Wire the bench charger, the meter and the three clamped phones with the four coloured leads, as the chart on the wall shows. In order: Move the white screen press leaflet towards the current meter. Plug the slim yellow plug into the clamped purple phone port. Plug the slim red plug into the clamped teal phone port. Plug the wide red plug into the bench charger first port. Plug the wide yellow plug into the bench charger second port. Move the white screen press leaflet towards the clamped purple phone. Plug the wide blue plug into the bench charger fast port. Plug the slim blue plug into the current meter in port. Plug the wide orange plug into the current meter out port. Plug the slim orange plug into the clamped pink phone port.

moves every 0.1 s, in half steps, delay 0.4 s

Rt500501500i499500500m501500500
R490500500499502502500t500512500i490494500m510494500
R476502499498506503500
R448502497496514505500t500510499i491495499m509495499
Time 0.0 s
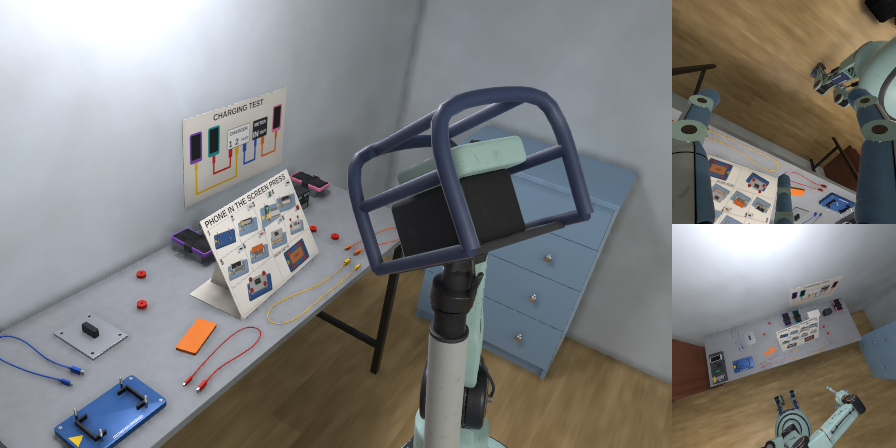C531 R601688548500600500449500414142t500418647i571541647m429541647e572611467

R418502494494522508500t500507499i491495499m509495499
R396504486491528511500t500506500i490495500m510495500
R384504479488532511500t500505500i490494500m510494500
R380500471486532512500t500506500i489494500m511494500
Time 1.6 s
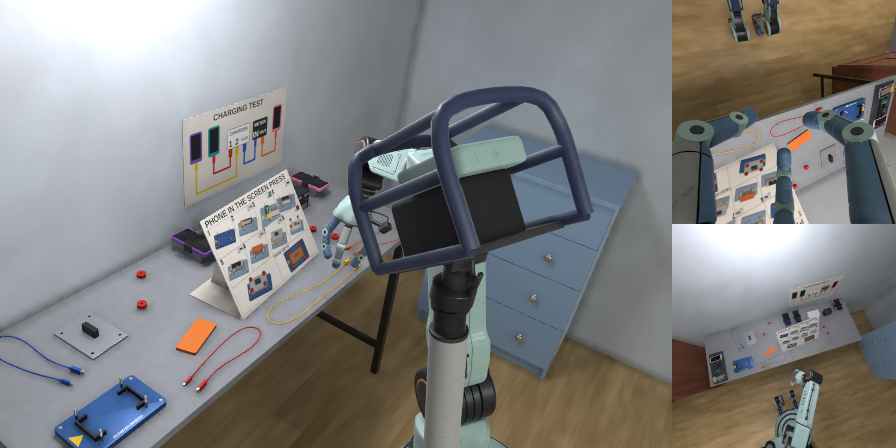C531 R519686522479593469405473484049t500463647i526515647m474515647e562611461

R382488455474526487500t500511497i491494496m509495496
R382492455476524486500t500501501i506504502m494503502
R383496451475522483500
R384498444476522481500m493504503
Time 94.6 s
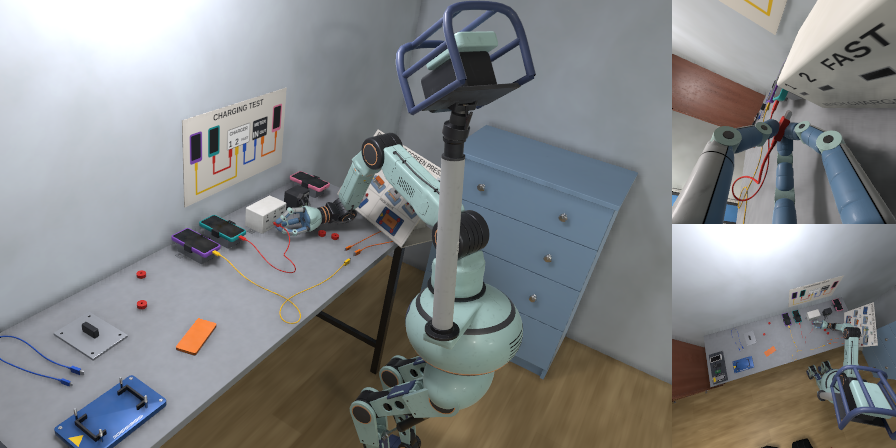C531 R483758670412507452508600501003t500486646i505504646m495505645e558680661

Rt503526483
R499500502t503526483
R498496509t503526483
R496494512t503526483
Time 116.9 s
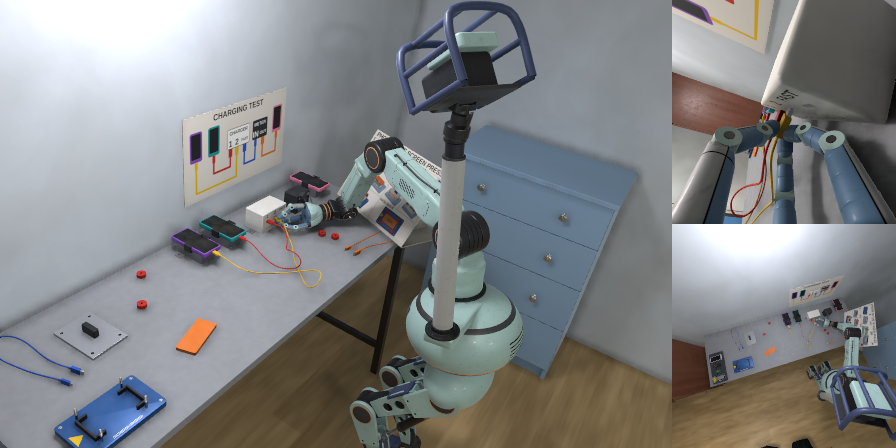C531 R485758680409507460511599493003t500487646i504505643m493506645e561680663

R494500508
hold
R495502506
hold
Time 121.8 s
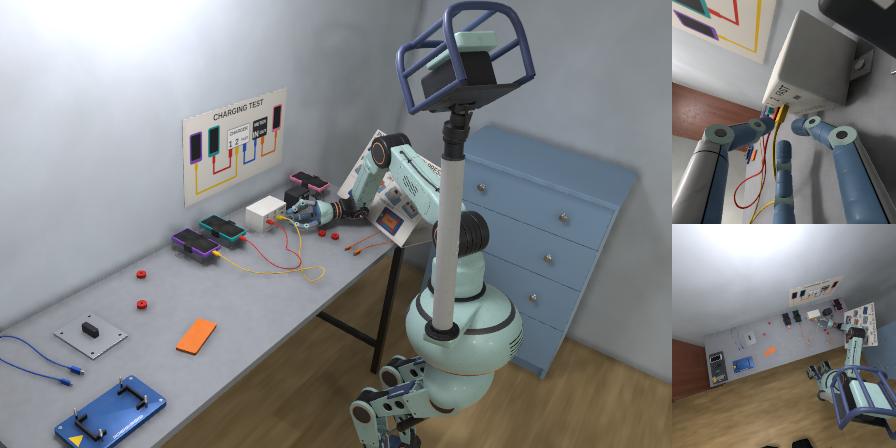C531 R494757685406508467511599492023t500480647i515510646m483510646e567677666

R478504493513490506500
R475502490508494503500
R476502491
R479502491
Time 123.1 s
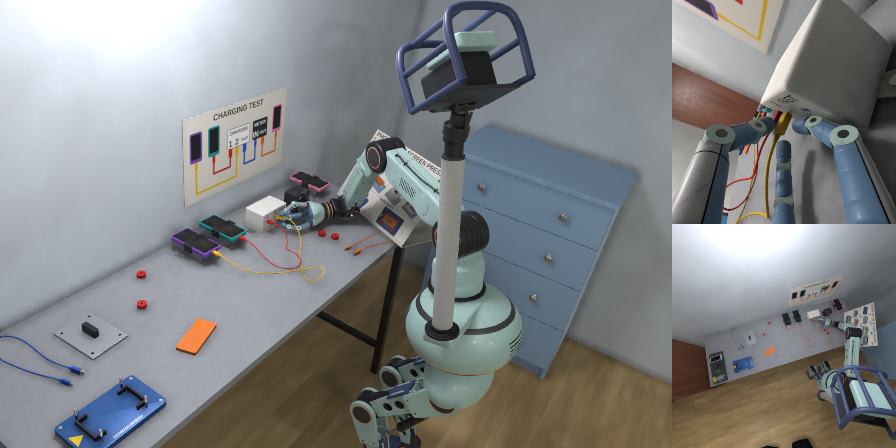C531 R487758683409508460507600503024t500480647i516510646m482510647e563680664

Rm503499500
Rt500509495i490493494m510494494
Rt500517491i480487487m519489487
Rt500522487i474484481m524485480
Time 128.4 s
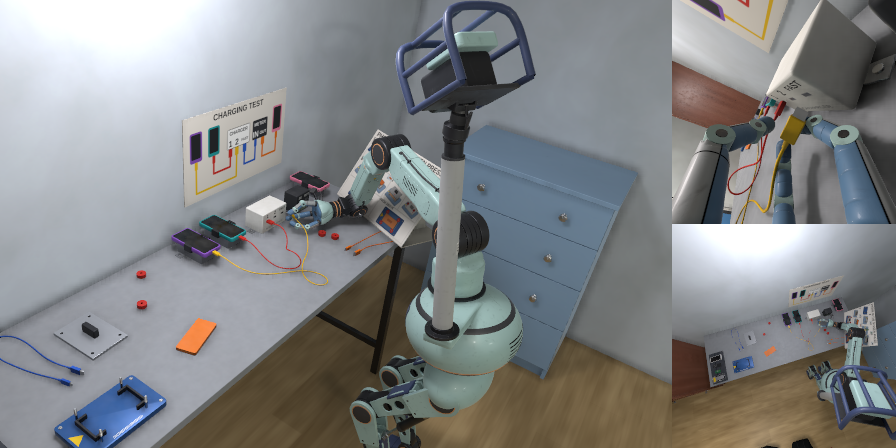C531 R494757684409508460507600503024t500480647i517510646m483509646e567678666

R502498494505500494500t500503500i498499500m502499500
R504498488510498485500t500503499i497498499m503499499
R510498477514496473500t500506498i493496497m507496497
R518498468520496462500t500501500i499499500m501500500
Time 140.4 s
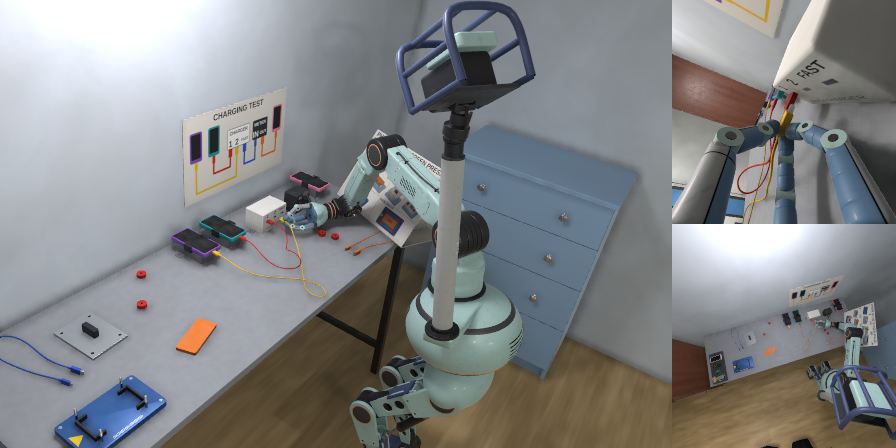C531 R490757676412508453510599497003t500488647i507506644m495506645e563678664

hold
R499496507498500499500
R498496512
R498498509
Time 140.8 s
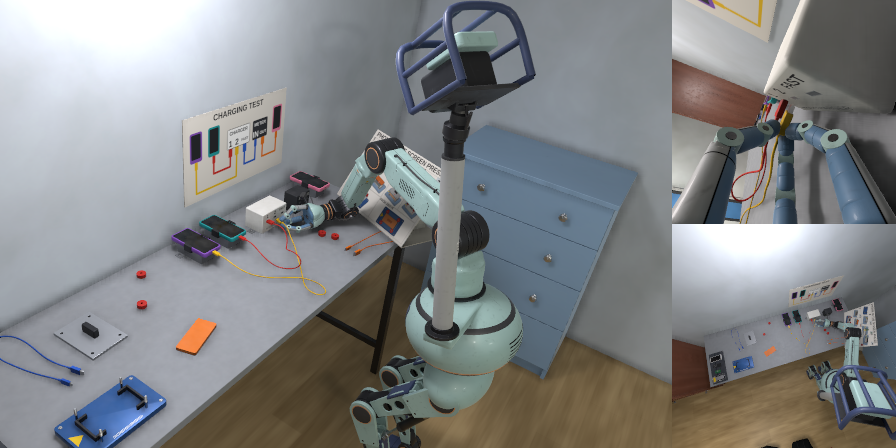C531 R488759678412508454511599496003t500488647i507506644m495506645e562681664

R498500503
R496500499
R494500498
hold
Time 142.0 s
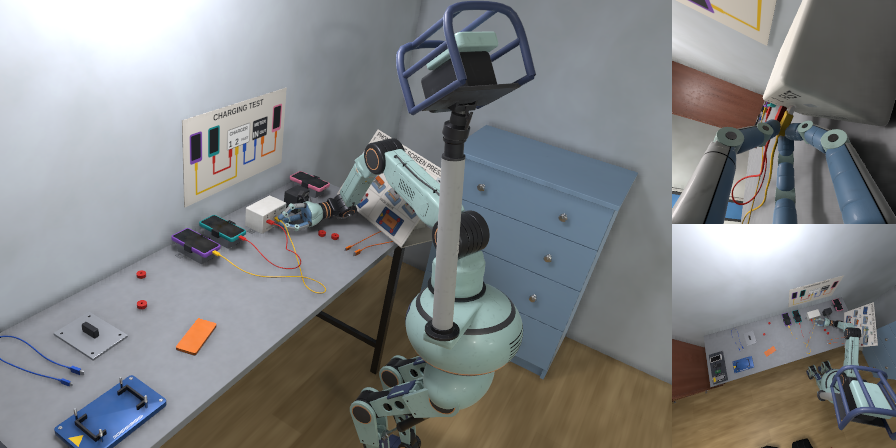C531 R486758680412508454511599496003t500488647i506506644m495506645e562682664

R493502505
hold
hold
R497502508500504500500
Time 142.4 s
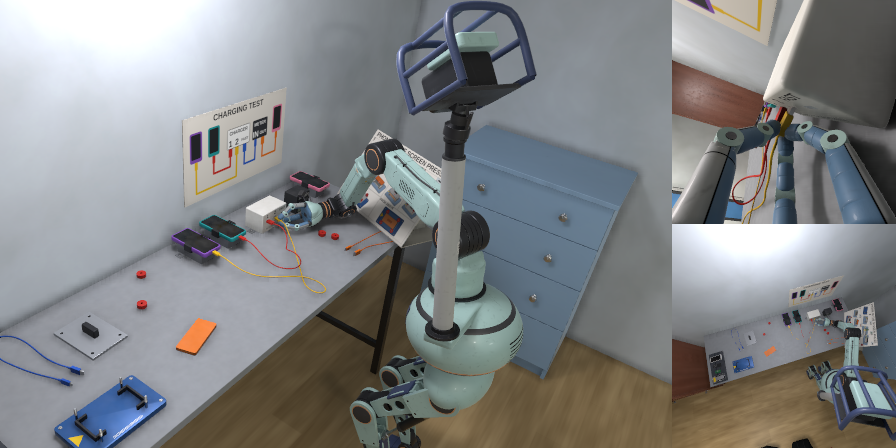C531 R486758680412508453511599496003t500488646i505506644m495506645e562682664

R498502512t500524485i477484480m526483477
R500500516500506500500
R500500516i478484481m525483478
R502500514
R500502513500504500500
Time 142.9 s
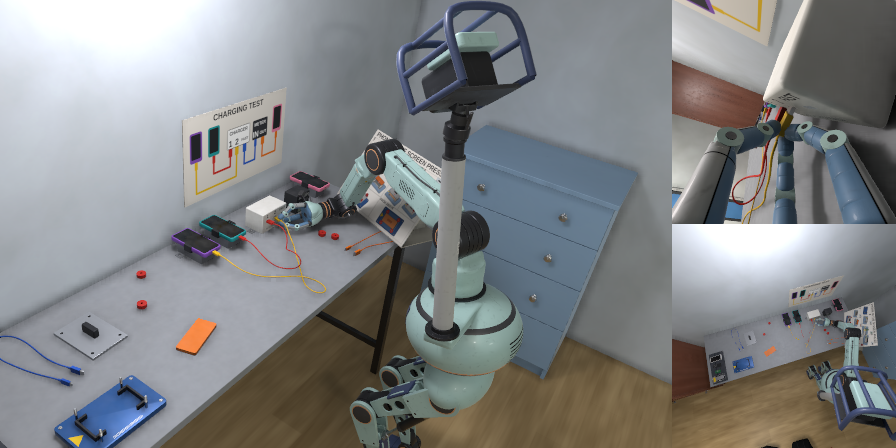C531 R486758680411508454511599496003t500488646i505506644m495506645e562682664

R495502509
R494500508
hold
R495502509
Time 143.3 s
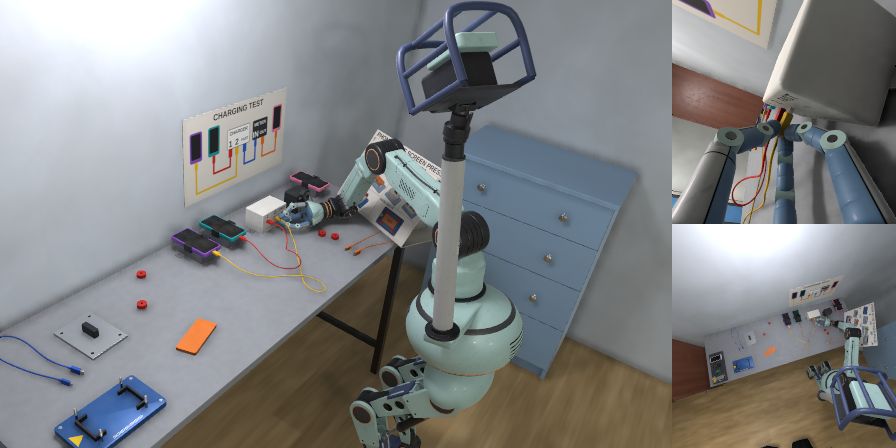C531 R487758681411508455511599495003t500488646i505506644m494505645e562682664

hold
hold
R500500513
R500500516t500525484i477484479m527483476
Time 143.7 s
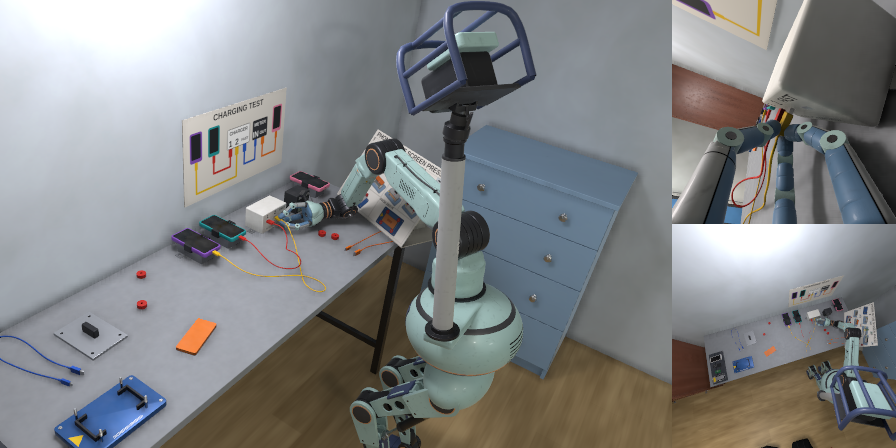C531 R486758681411507456511599495003t500488646i505506644m494505645e562682664

hold
hold
R497502510
R494502508
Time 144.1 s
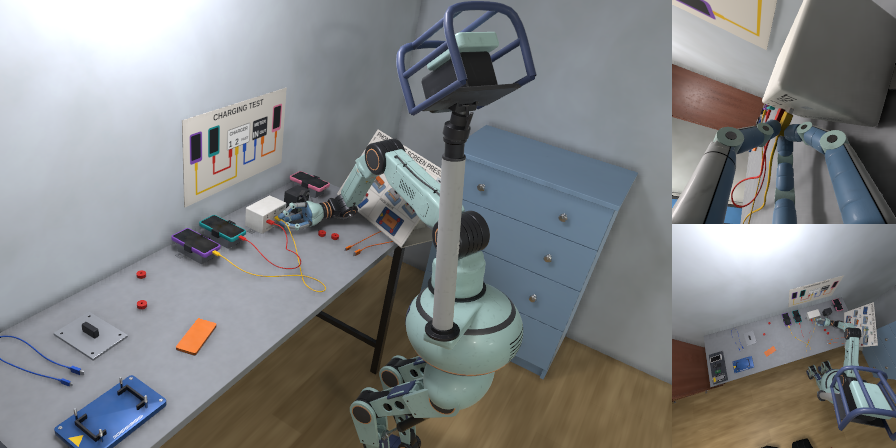C531 R486758681411507456511599495003t500488646i505506644m494505645e562682664

R493500509
R493500512
R489502514
R486502517
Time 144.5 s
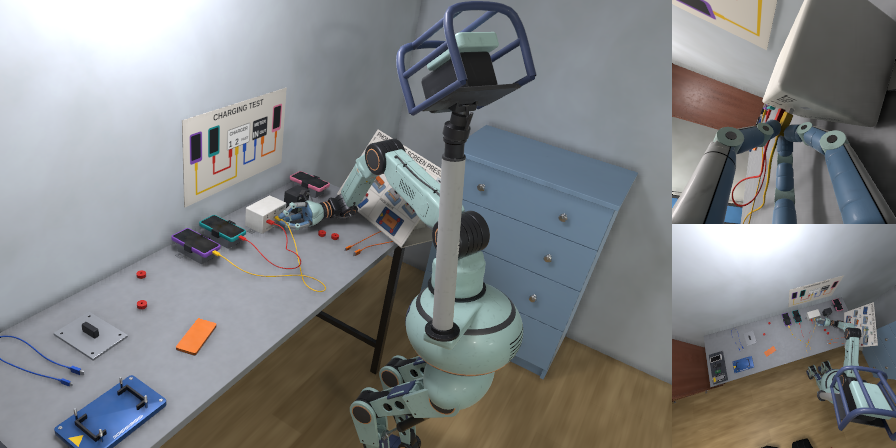C531 R486758681411507455511599495003t500488646i504506644m494505645e562682664

R484502518
R485500516
R486500514
hold
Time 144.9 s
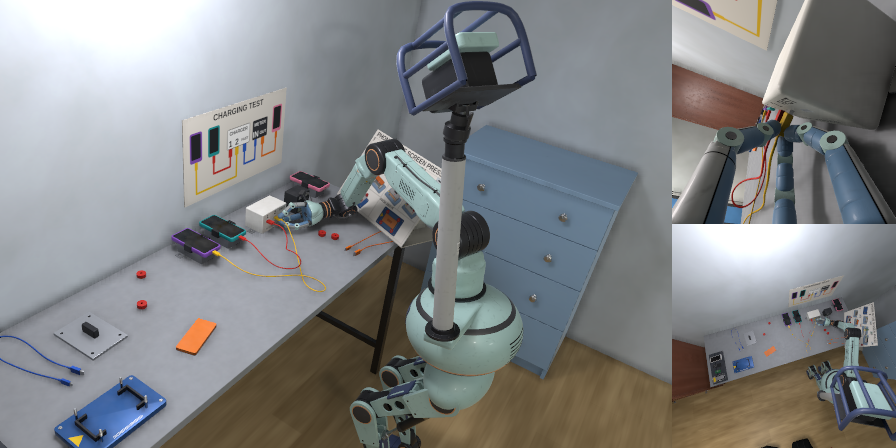C531 R485758682411507455511599495003t500488646i504506644m493505645e562683664

hold
R495500506t500522486i480485482m526483479
R504500498t500513493i491491492m514490490
R505500497t500501499i504499501m499499499
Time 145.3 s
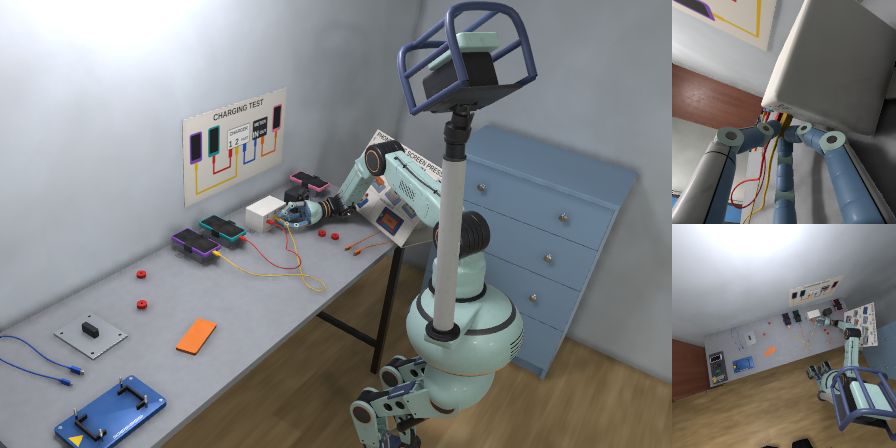C531 R485758682411507455511599495003t500488646i503507644m493506645e562683664

R507500498t500497500i508501502m493502501
R512500502t500497500i509501502m491502501
R516498505t500494500i512502502m488503502
R524496509t500494500i509503501m491503501
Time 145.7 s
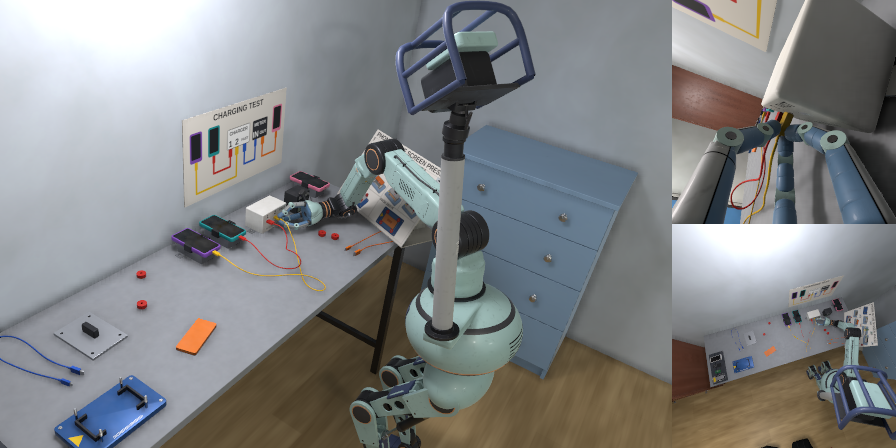C531 R486758682410507456511599495005t500487646i506507645m494506645e562682664

R531494509t500496500i504502500m496502500
R528488507t500499500i500501500m500501500
R525482504
R530468504
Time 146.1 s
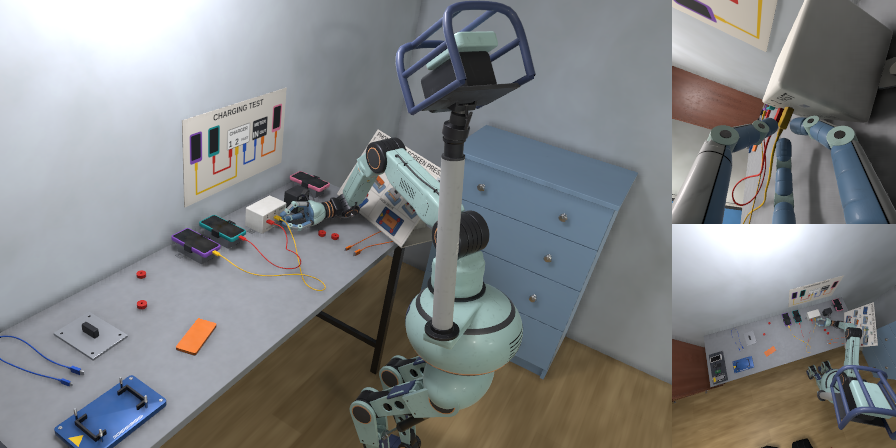C531 R489758683410508457511599495023t500481647i518509647m483509647e564681665

R539450503i499500500
R535436497
R526434493
R516450492
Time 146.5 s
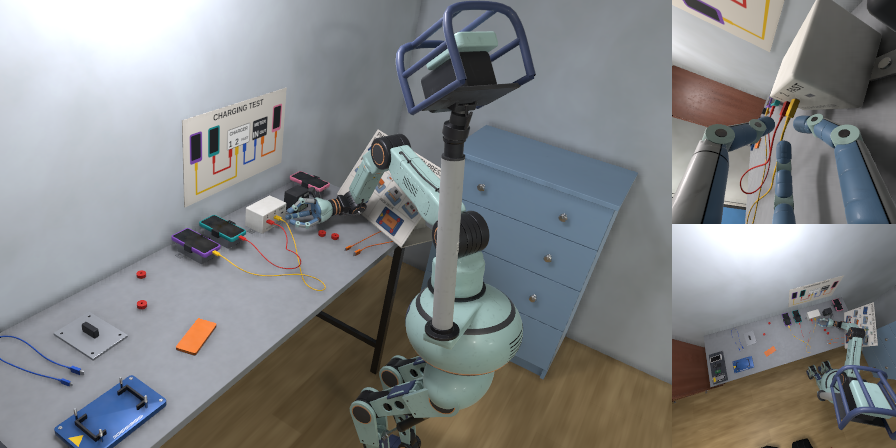C531 R496753684410508457511599495025t500480647i518510647m482510647e568676666

R509468495
R504484498
hold
hold
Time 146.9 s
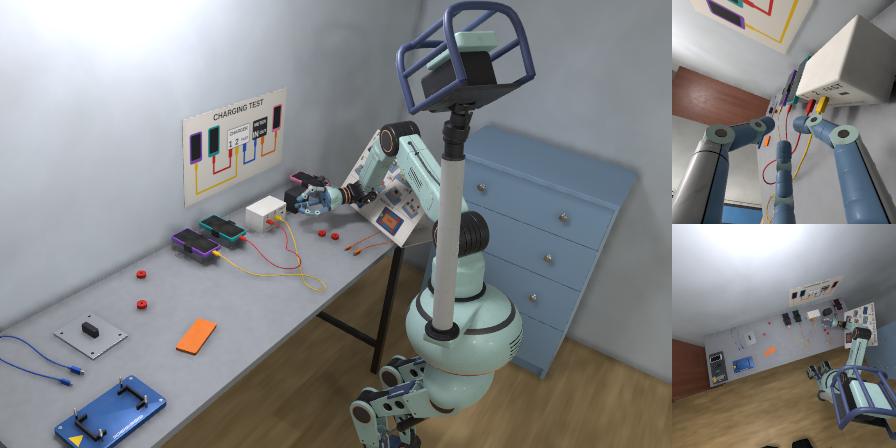C531 R502741683410508457511599495024t500480647i517510647m483510647e572663663

hold
R507490508503502500500t500490500i509505500m492505500
R518474519508504499500
R532452533514506498500i507504500m493504500
R545434546521508496500
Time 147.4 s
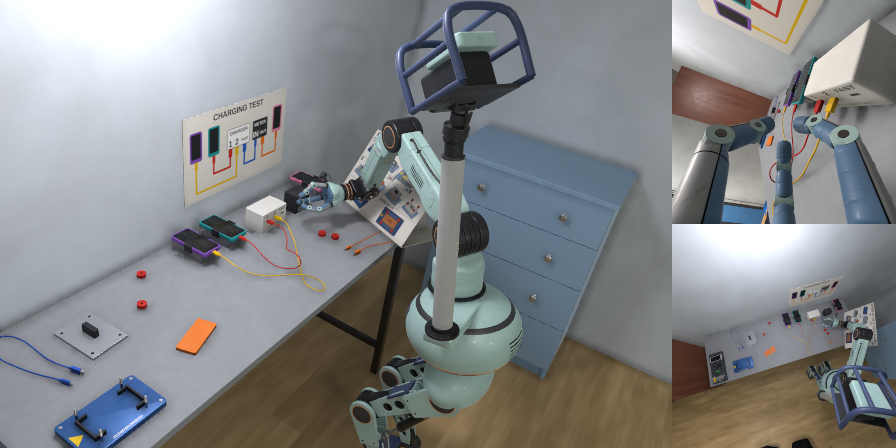C531 R502738683410508457511599495024t500480647i517510647m483510647e572662663

R557418553527512495500
R565410554529512495500
R571406549528514494500
R573406543529514492500
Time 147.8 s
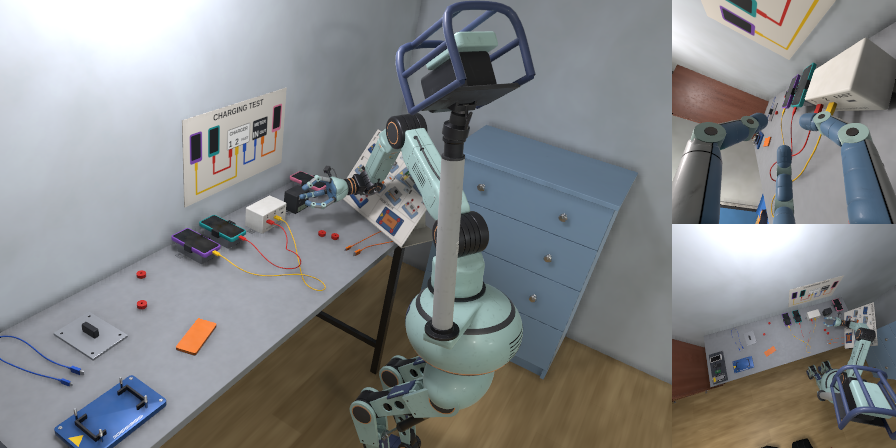C531 R507731688409512461512599503043t500470647i525515647m475515647e578653660

R577408535530514491500
R580408531531514489500
R584414529531516486500
R590422528532518485500
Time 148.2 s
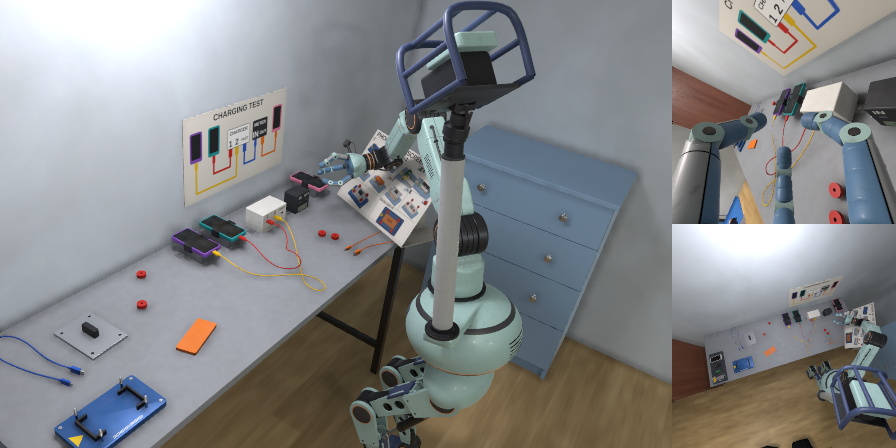C531 R520714698406522472516597520044t500470647i526515647m474515647e587640654

R599436533531520481500
R605452538527520478500
R609474546525520479500
R610492551520518478500
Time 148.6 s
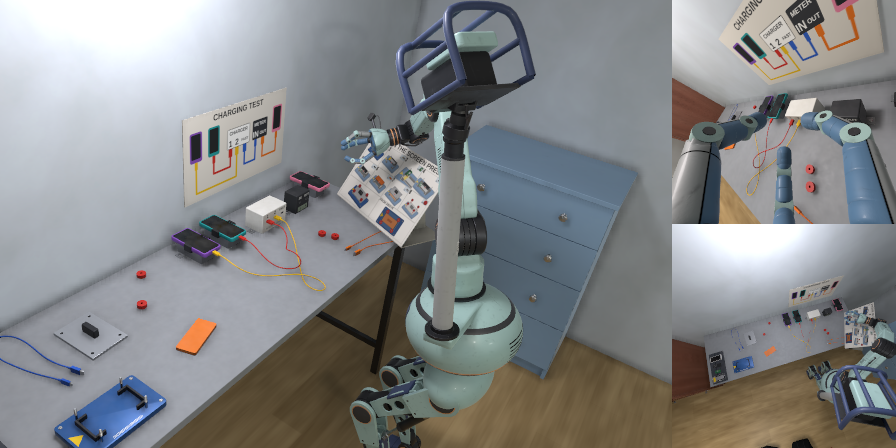C531 R541692707407536493530586542044t500470647i526515647m474515647e598622636

R609508553516518477500
R610520554514518476500
R611522550511518476500
R608522544510516477500
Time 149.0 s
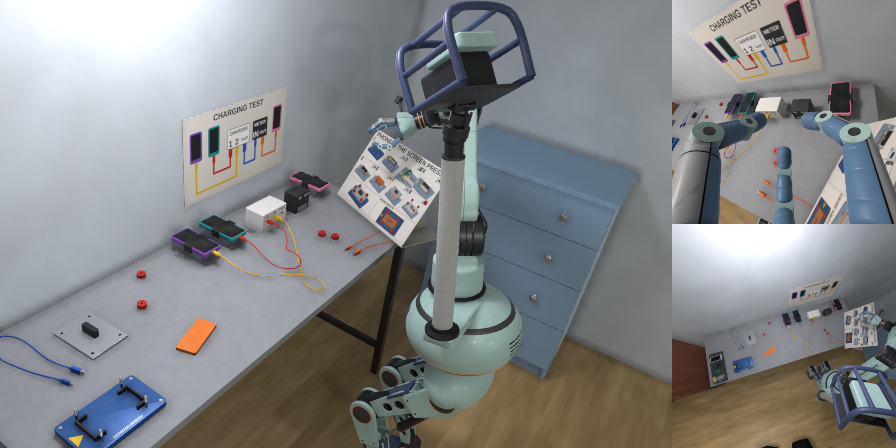C531 R565684716414549515549570552044t500470647i526515647m474515647e604617629

R592526535508514481500
R569530526506510487500
R539534515
R515534507500502497500
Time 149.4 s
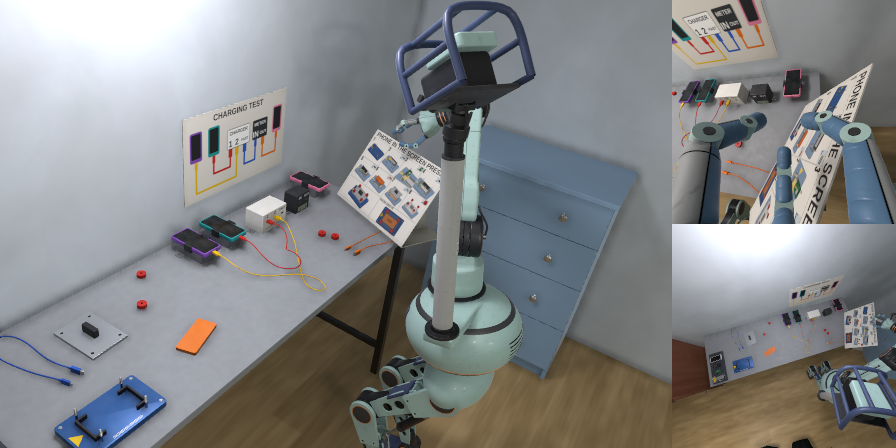C531 R590687727427561531567555550044t500470647i526515647m474515647e610618631

R503522502
R500508500
hold
hold
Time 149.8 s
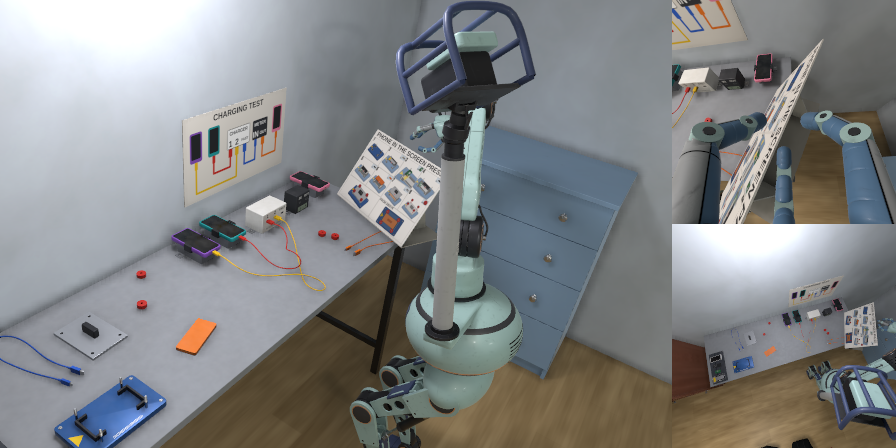C531 R603694732434565537574548548044t500470647i526515647m474515647e613620635

R498510499
R495522496
R491534495
R487540494
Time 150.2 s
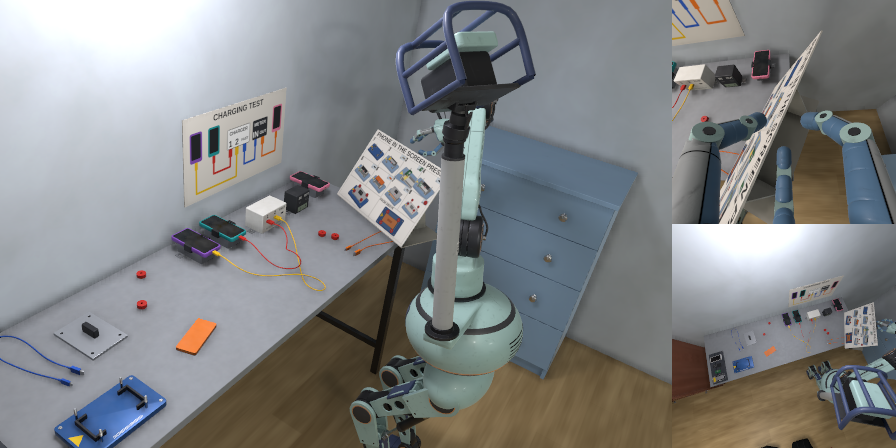C531 R603696732434566537574547548044t500470647i526515647m474515647e613620635

R484540495
R482536494501500498500
R484528495
R488520496
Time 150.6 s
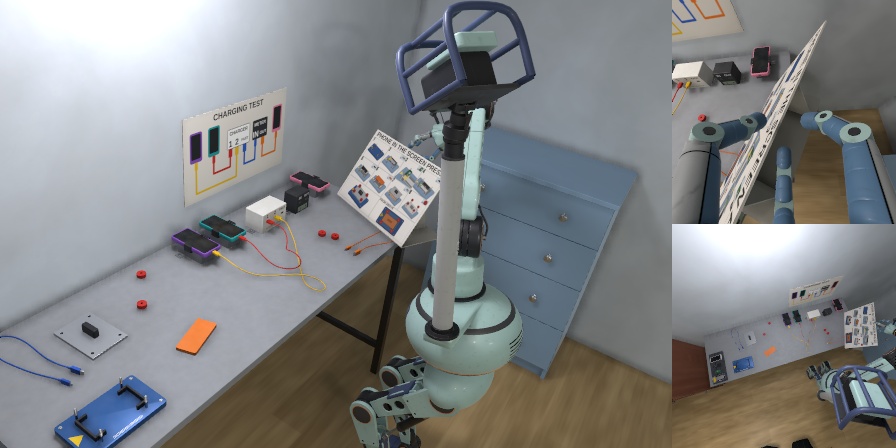C531 R601701731434566537574547548044t500470647i526515647m474515647e613621636

R494512498
hold
hold
hold
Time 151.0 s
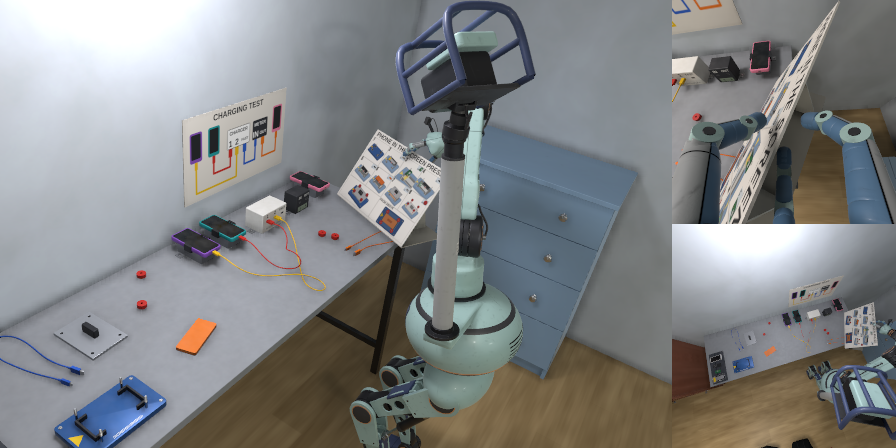C531 R598709730435566537574547548044t500470647i526515647m474515647e612622638

R499500502t500503499i496498499m503498499
Rt500510497i488493495m512493495
Rt500504500i496497500m504498500
R498498499t500502501i498499501m502499501
Rt500501501m499500502
Rt500504499i495497498m505497498
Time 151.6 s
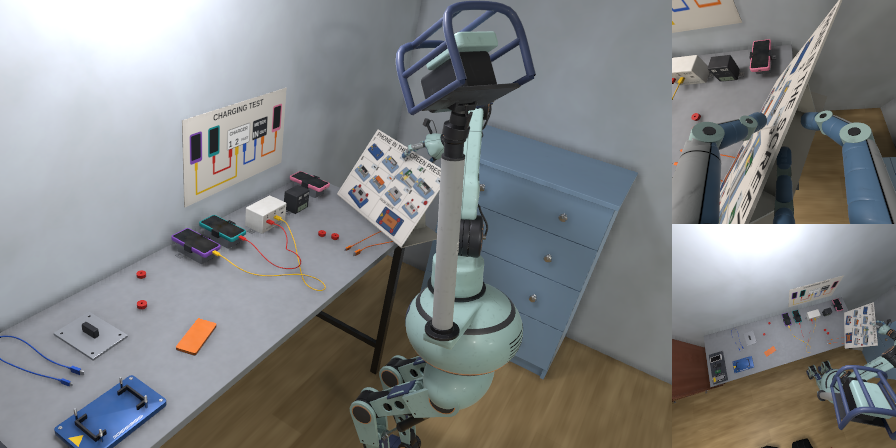C531 R597709730435566537574547548043t500470646i525514647m475515646e612622638

Rt500513495i483490492m517490492
Rt500503499i496498498m504498498
Rt500508497i490494495m509495496
Rt500493503i504502505m496502505
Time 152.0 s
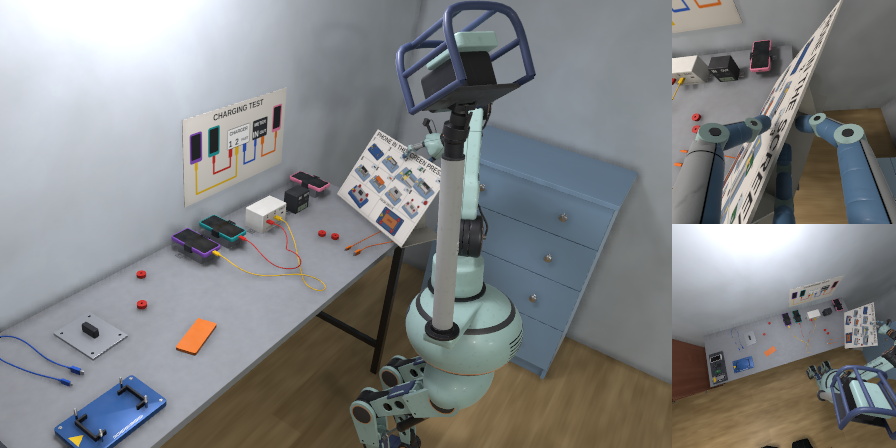C531 R597709730435566537574547548031t500476646i520511646m480512646e612622638

Rm496502505
Ri503502505m497502505
Ri498499501m502499501
Ri496498500m504498500
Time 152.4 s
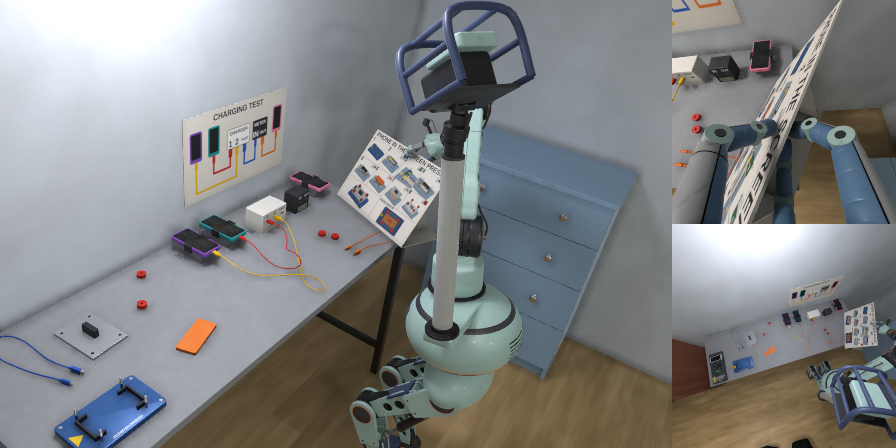C531 R597709730435566537574547548009t500484643i509505641m491506642e612622638

Ri495497500m505497500
Ri496498500m504497500
Ri495497500m505497500
Ri495497500m505497500
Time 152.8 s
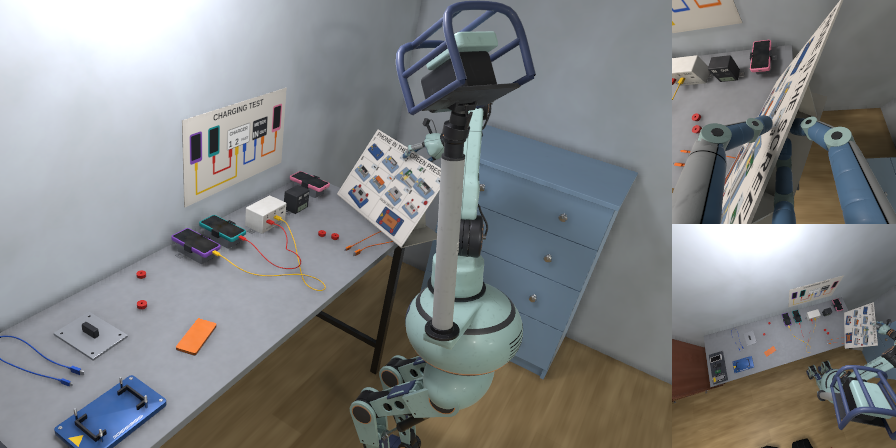C531 R597709730435566537574547548019t500477646i512507647m487507647e612622638

Rt500504499i495497497m505497497
Rt500513496i485492490m515492490
Rt500505500i497500499m503499499
Rt500502501
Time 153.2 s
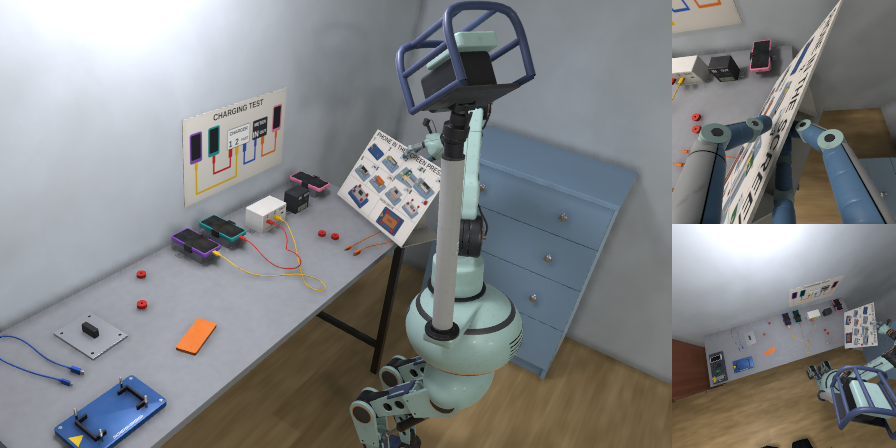C531 R597709730435566537574547548011t500477647i507504647m492504647e612622638

Rt500504498i489496494m511497494
Rt500514492i477489482m523489482
Rt500521487i469484472m531485472
Ri470486474m530486474
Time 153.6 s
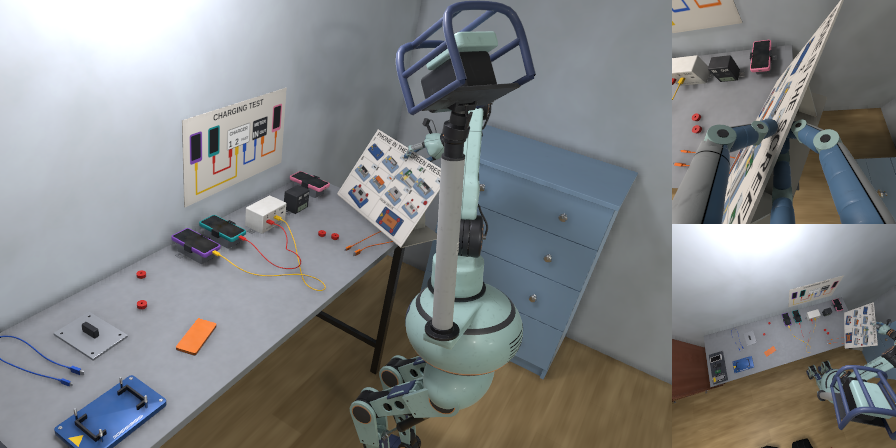C531 R597709730435566537574547548002t500484645i505501646m494501646e612622638

Ri470486474
hold
R497496498
R494492495502500497500
R487484490505500494500
R480478487506500492500
R477474484506500489500
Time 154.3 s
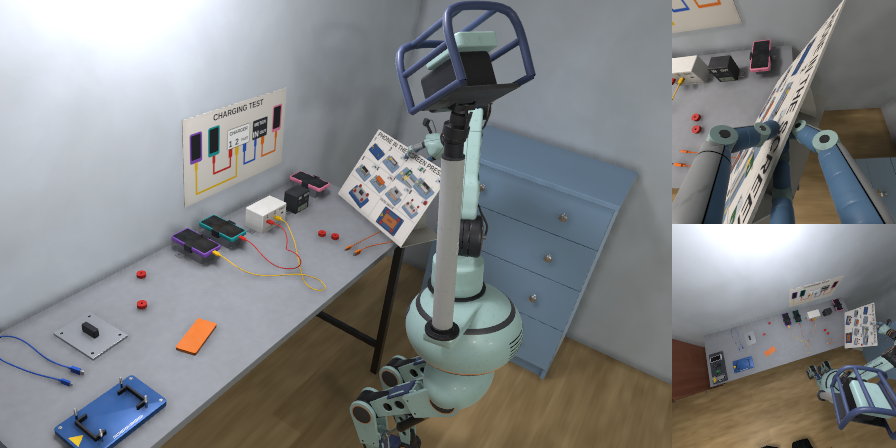C531 R597709730435566537574547548000t500486644i504500645m495499645e612622638

R478470485506500489500
R484466485506500492500
R490464484505500494500
R500462484504500495500
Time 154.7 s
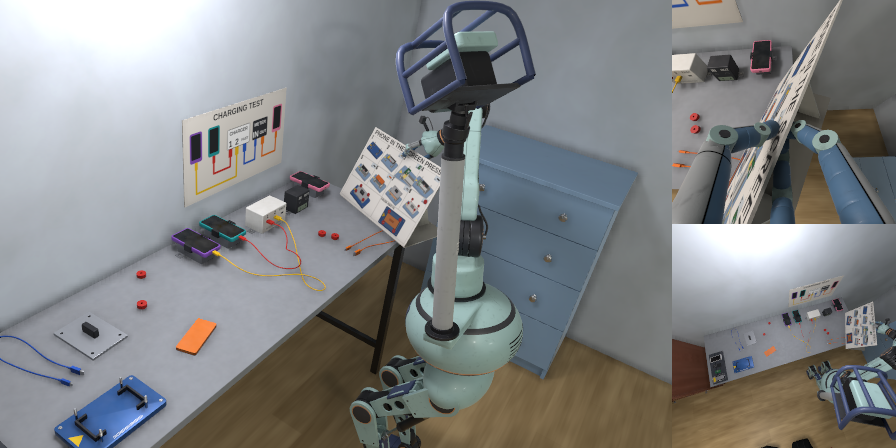C531 R594706728438568540577541549000t500486644i504500645m495499645e609619633

R506464487
R507474491
R505484494
R502492497
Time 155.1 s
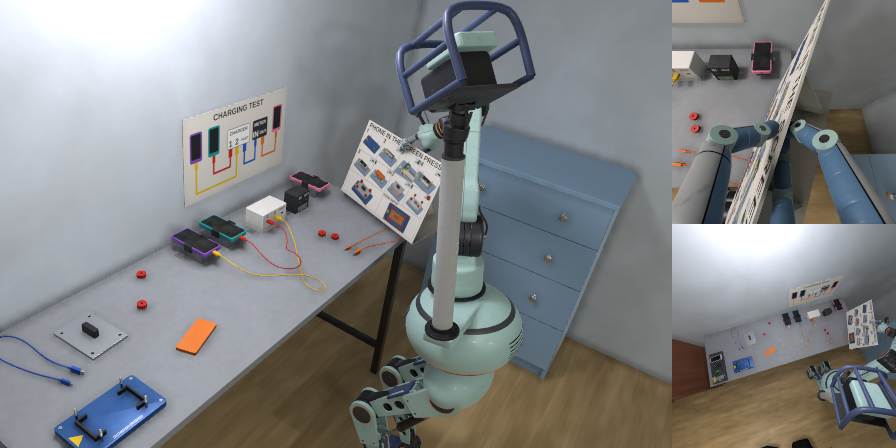C531 R591698724443570543579533551000t500486644i505499645m495500645e605614623

hold
R500498500500500500500
hold
hold
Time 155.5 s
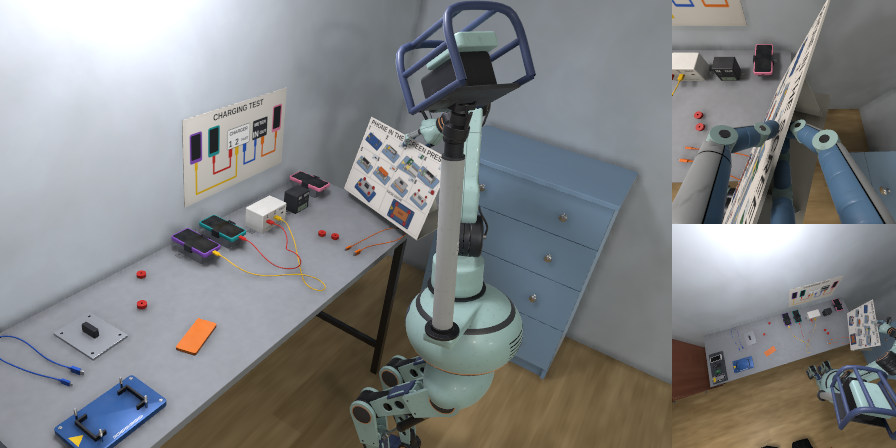C531 R592694723443570543579533551000t500486644i505499645m495500645e605613620

R498494496500498500500
R495486491500494500500
R488474483500490500500
R483462474500484500500
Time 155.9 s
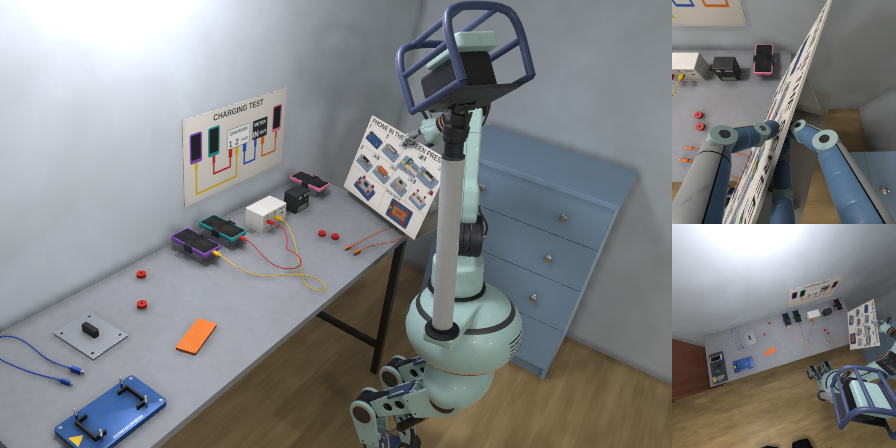C531 R592694723443570543580533551000t500486644i505499645m495500645e605613620

R473454460499476502500
R463454450499468502500
R447464445498458499500
R435478443498450499500
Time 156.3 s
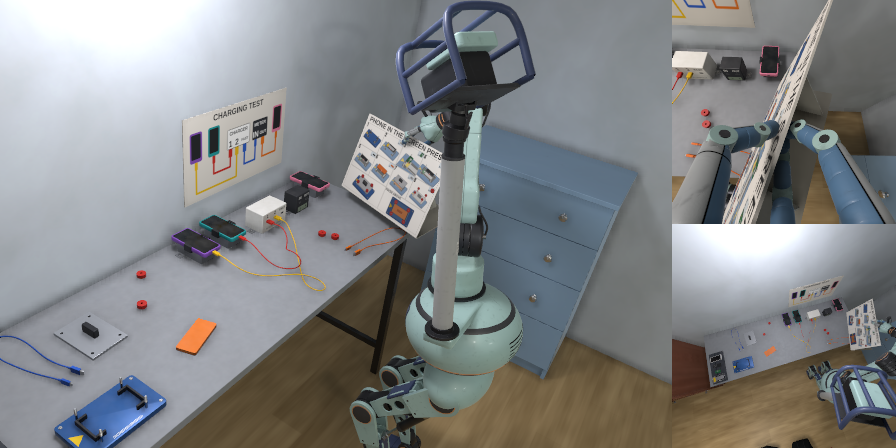C531 R589688719440570539575532557000t500486644i505499645m495500645e604612617

R432488441498446499500
R432492441500446500500
R435494441499446502500
R436494439499446502500
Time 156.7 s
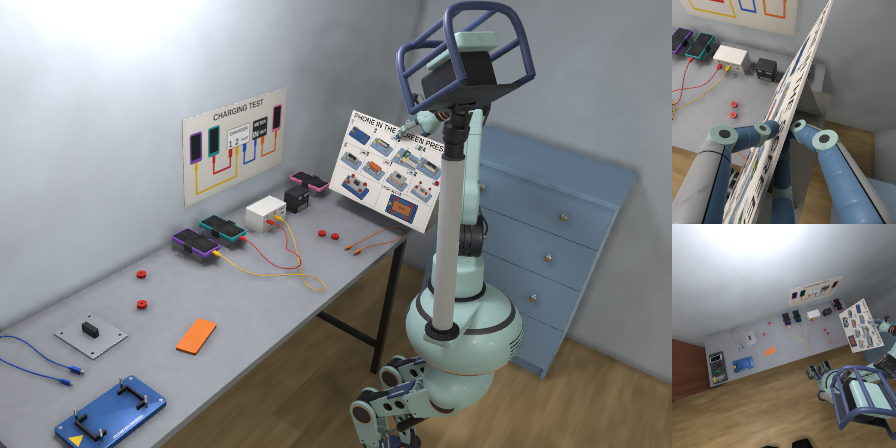C531 R578681707432571520556532576000t500486644i505499645m495500645e602611614

R434494438498446503500
R430496437496446502500
R424498438494448501500
R417496437493450502500
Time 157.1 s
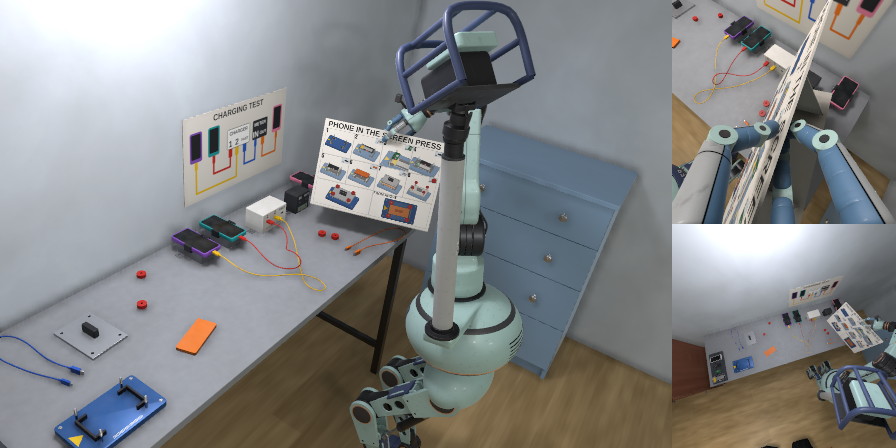C531 R563680693431572492522532592000t500486644i505499645m495500645e600612615

R413498439493454502500
R409502441494458501500
R409502438497462500500
R411500435497464500500
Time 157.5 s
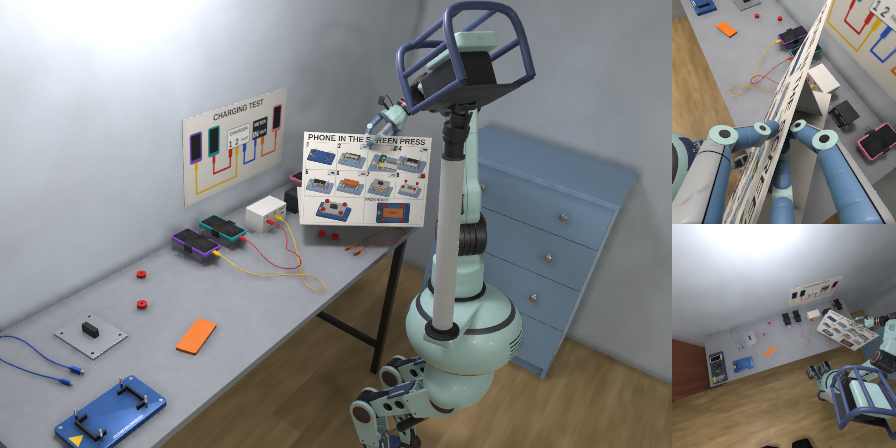C531 R547679679439571464485535593000t500486644i505499645m495500645e596614618

R417500431496464499500
R417500427496466499500
R420500424497466500500
R424500422496468502500
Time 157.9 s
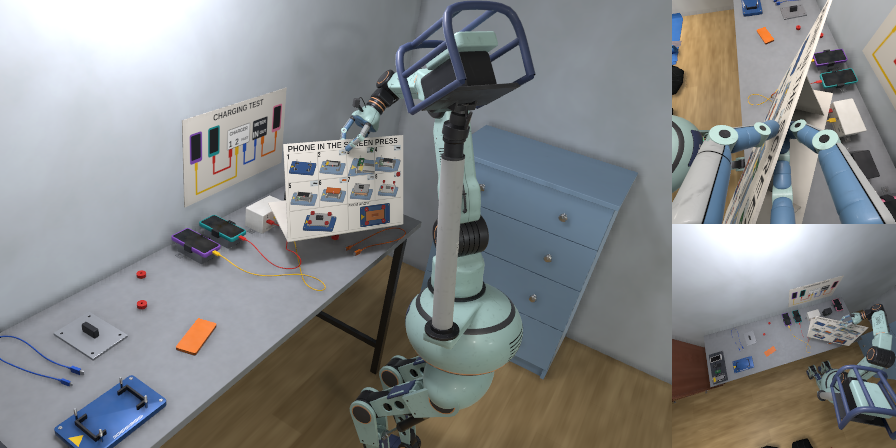C531 R528679665453570446459537584000t500486644i505499645m495500645e589616620

R429500426496472499500
R431500435494476498500
R435502443494480498500
R436504449495484496500
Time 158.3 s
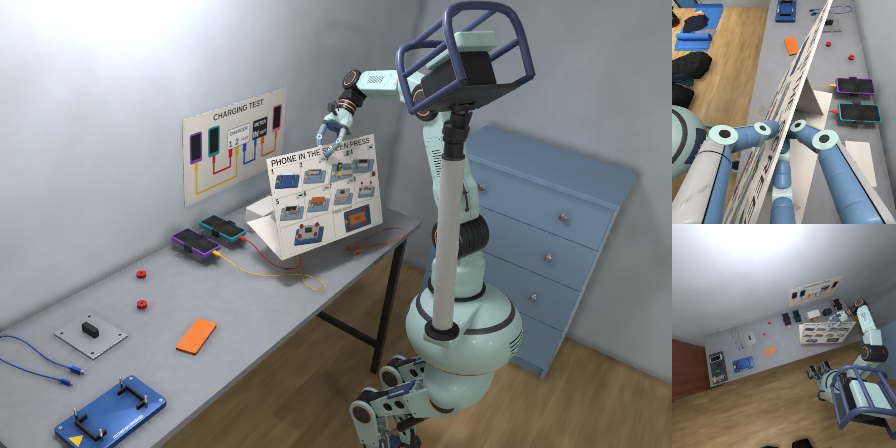C531 R511679648469569435439539569000t500486644i505499645m495500645e580619620

R436504455495488496500
R435506456494490495500
R435508459494494495500
R434512458495496493500
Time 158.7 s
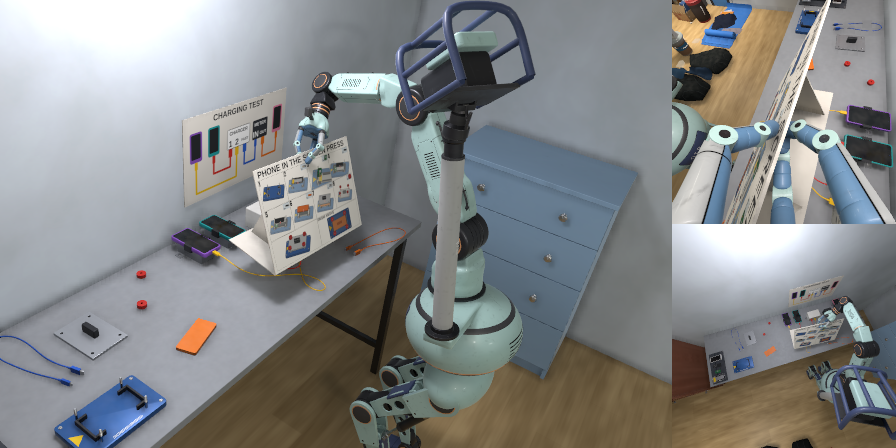C531 R496680635482568429430542558000t500486644i505499645m495500645e571624621

R437512458493496492500
R440514457493496492500
R448512459495496493500
R460510463495498496500
